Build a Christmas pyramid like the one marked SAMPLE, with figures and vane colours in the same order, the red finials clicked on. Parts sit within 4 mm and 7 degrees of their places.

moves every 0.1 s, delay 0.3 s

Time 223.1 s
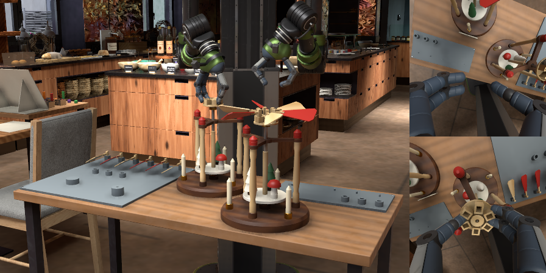C512 R503560693497600501426497567040t500472645i512531646m488525646e484531786 L553549687491599486404496528040t500529629i512472631m488472630e597534763

R500499501
hold
hold
hold
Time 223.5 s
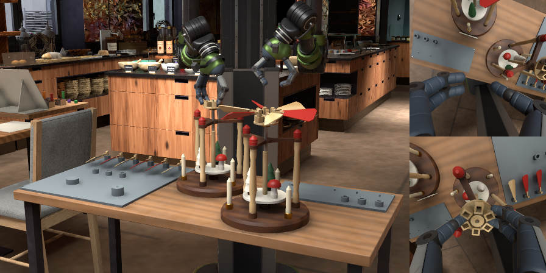C512 R503561693497600501426497567039t500472645i512531646m488525645e484530786 L553549687491599486404496528040t500529629i512472631m488472630e597534763

hold
hold
hold
R500493502
R500487502
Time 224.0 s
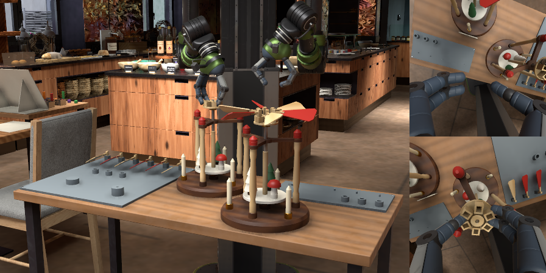C512 R503561693497600501426497567040t500472645i512531646m488525646e484531786 L553549687491599486404496528040t500529629i512472631m488472630e597534763

R500482501
R500481501
R500483501
R500486501
hold
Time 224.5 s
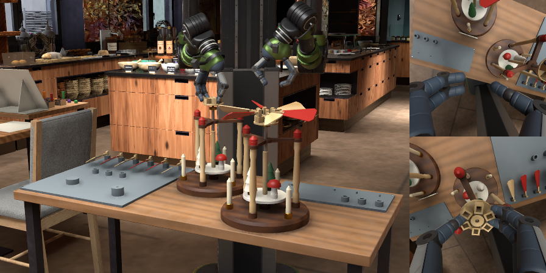C512 R503558693497600501426497567040t500471645i512531646m488525646e484531785 L553549687491599486404496528040t500529629i512472631m488472630e597534763

hold
hold
hold
hold
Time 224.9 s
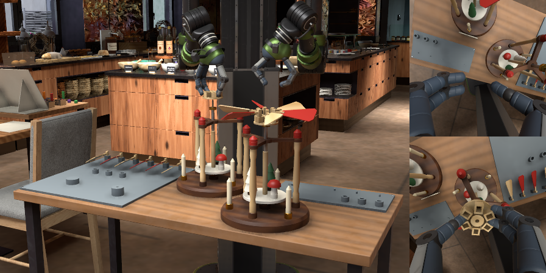C512 R503553693497600501426497567040t500471645i512531646m488525646e485531783 L553549687491599486404496528040t500529629i512472631m488472630e597534763

R507499503499500503500
R512499505498500505500i500482495m500494499
R511499505
hold
hold
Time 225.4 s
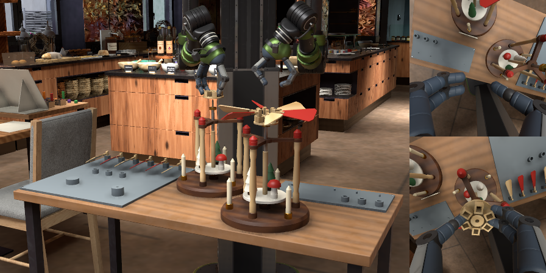C512 R504553694496600501426496567040t500471645i512531646m488525646e484531783 L553549687491599486404496528040t500529629i512472631m488472630e597534763

R501499501499500500500
hold
hold
hold
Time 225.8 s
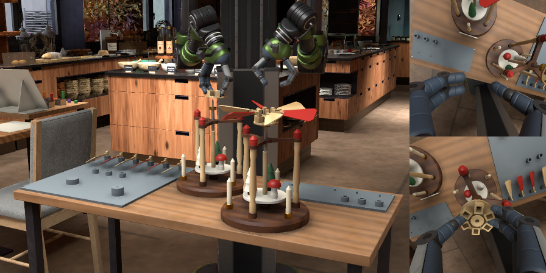C512 R506553694493600500426495567040t500471645i512531646m488525646e482531784 L553549687491599486404496528040t500529629i512472631m488472630e597534763

hold
hold
R500499502
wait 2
R500500502
R499501503500500499500
R499502503
R499503502
hold
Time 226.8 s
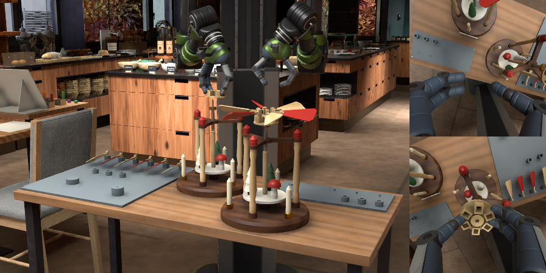C512 R506553694493600499426495567040t500471645i512531646m488525646e482531784 L553549687491599486404496528040t500529629i512472631m488472630e597534763

R500501501
R500501501
R500503501
R500505501
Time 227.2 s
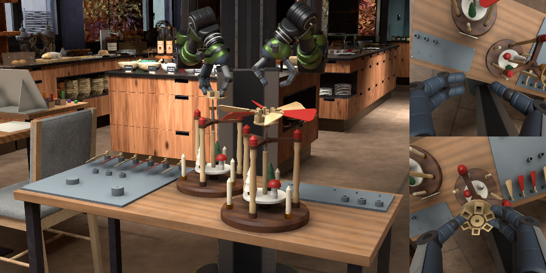C512 R506554695494600499426496567040t500471645i512531646m488525646e482531785 L553549687491599486404496528040t500529629i512472631m488472630e597534763

R500507501
R500508502
R500499502
hold
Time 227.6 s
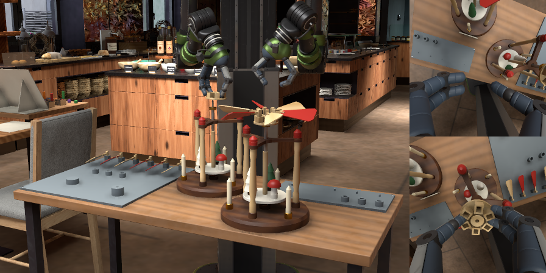C512 R506555695494600499426496567040t500471645i512531646m488525646e482531786 L553549687491599486404496528040t500529629i512472631m488472630e597534763

hold
hold
hold
hold
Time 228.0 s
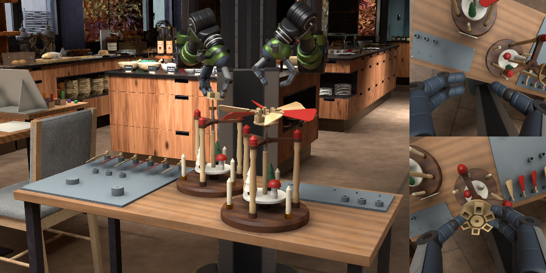C512 R506555695494600499426496567039t500471645i512531646m488525646e482531786 L553549687491599486404496528040t500529629i512472631m488472630e597534763

R500498502
R500497502
R500496501
R501496501
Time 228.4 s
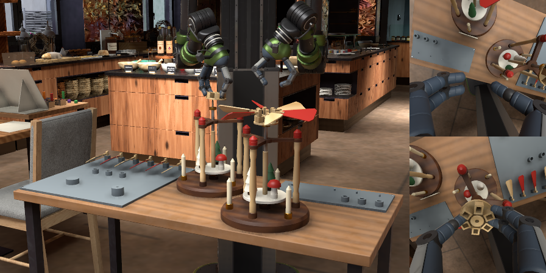C512 R506555695494600499426496567039t500471645i512531646m488525646e482531786 L553549687491599486404496528040t500529629i512472631m488472630e597534763

R501496501
hold
R500498501
hold
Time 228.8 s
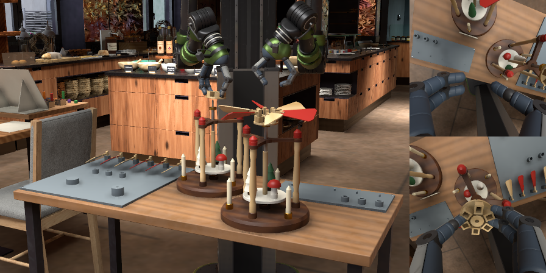C512 R506554695494600499426496567039t500471645i512531646m488525646e482531785 L553549687491599486404496528040t500529629i512472631m488472630e597534763

hold
R500499501
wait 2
R500500501501500499500
R500501500501499497500
R499502500501499496500
hold
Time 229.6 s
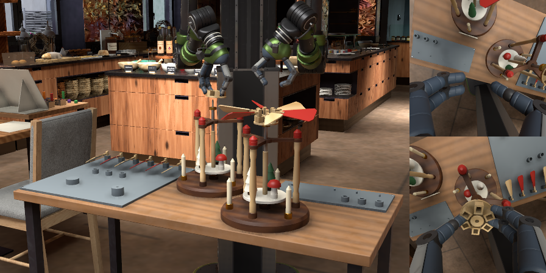C512 R506553695494600499426496567039t500471645i512531646m488525646e482531785 L553549687491599486404496528040t500529629i512472631m488472630e597534763

R500502501501500498500
hold
R500502501
R500503501
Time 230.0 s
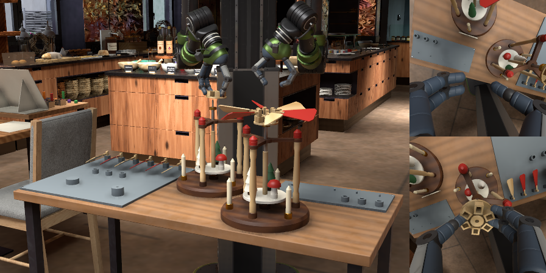C512 R506554695497600500425498566039t500471645i512531646m488525646e483531785 L553549687491599486404496528040t500529629i512472631m488472630e597534763

R500505501
R500506501
R500499501
hold
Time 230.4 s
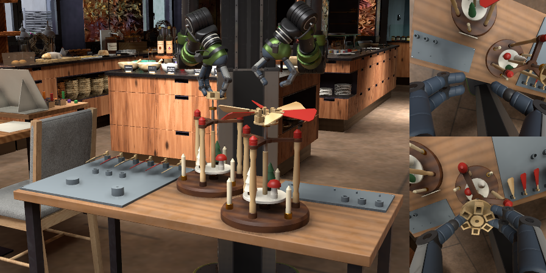C512 R506554695498600501425498566039t500471645i512531646m488525646e483531785 L553549687491599486404496528040t500529629i512472631m488472630e597534763

hold
hold
hold
hold
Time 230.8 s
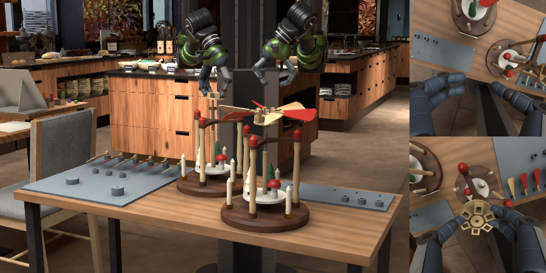C512 R506555695498600501425498566039t500471645i512531646m488525646e483531785 L553549687491599486404496528040t500529629i512472631m488472630e597534763

R500499502
R500498502
R500497502
R500496501
hold
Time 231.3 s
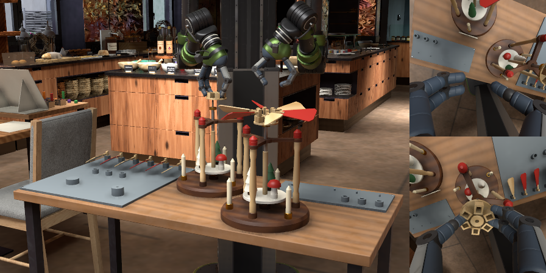C512 R506555695498600501425498566039t500471645i512531646m488525646e483531785 L553549687491599486404496528040t500529629i512472631m488472630e597534763

R501497501
hold
hold
hold
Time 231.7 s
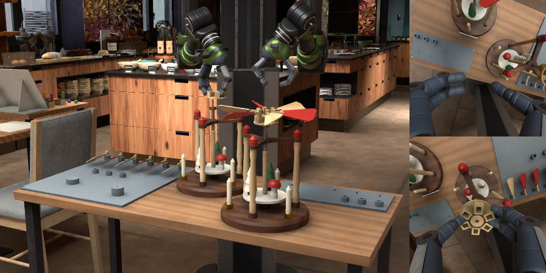C512 R506554695498600501425498566039t500471645i512531646m488525646e483531785 L553549687491599486404496528040t500529629i512472631m488472630e597534763

hold
hold
R500500501
R500501502499500500500
R500502502
R500502502
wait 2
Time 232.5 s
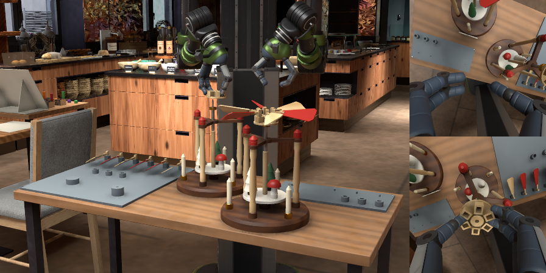C512 R506554695498600501425498566039t500471645i512531646m488525646e483531785 L553549687491599486404496528040t500529629i512472631m488472630e597534763

R500501501
R500503501
R500505501
R500507501
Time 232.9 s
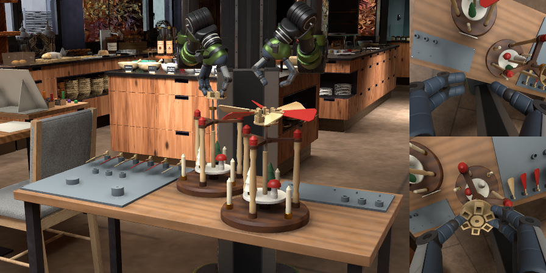C512 R506554695498600500425498566039t500471645i512531646m488525646e483531786 L553549687491599486404496528040t500529629i512472631m488472630e597534763

R500499501
hold
R500499501
hold
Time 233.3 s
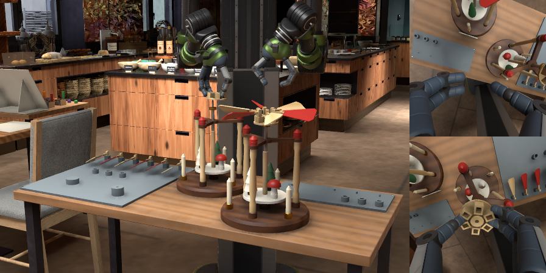C512 R506555695498600500425499566039t500471645i512531646m488525646e483531786 L553549687491599486404496528040t500529629i512472631m488472630e597534763

hold
hold
R498493500
R496488499501500499500
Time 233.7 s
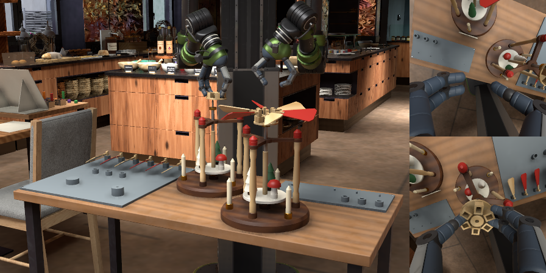C512 R506555695498600500425498566039t500471645i512531646m488525646e483531786 L553549687491599486404496528040t500529629i512472631m488472630e597534763

R492490497502500497500
R490497496503500496500
R492501498502500496500
hold
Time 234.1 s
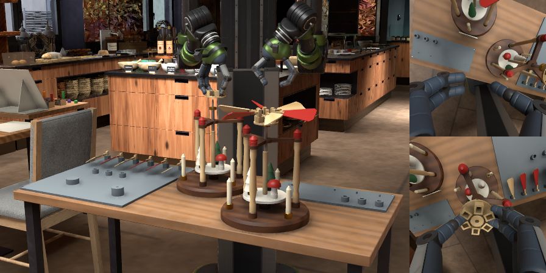C512 R505552694499600501425499566039t500471645i512531646m488525646e484531785 L553549687491599486404496528040t500529629i512472631m488472630e597534763

R498500501
hold
hold
hold
